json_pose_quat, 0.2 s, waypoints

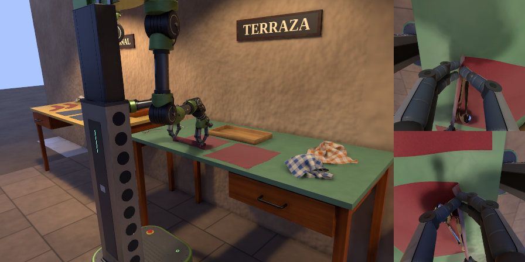R 404 -110 845, -9 1 -100, -100 3 9, 0, tips 0 -6 146, 12 5 147, -12 5 147. L 401 134 845, -9 -1 -100, 100 3 -9, 0, tips 0 8 146, 12 -7 147, -12 -6 147. Base. Camera -744 -1258 1355, 67 69 -26, 71 -70 -4
{"right": {"position": [0.404, -0.110, 0.845], "rotation": [0.031, 0.695, -0.718, -0.034], "gripper": 0.000, "thumb": [0.000, -0.006, 0.146], "index": [0.012, 0.005, 0.147], "middle": [-0.012, 0.005, 0.147]}, "left": {"position": [0.401, 0.134, 0.845], "rotation": [0.031, -0.695, -0.718, 0.034], "gripper": 0.000, "thumb": [0.000, 0.008, 0.146], "index": [0.012, -0.007, 0.147], "middle": [-0.012, -0.006, 0.147]}, "base": [0.000, 0.000, 0.000]}

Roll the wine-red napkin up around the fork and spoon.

{"right": {"position": [0.419, -0.111, 0.846], "rotation": [0.050, 0.694, -0.716, -0.052], "thumb": [0.000, 0.015, 0.134], "index": [0.012, -0.010, 0.139], "middle": [-0.012, -0.010, 0.139]}, "left": {"position": [0.413, 0.135, 0.845], "rotation": [0.050, -0.693, -0.717, 0.052], "thumb": [0.000, -0.013, 0.135], "index": [0.012, 0.010, 0.139], "middle": [-0.012, 0.010, 0.139]}}
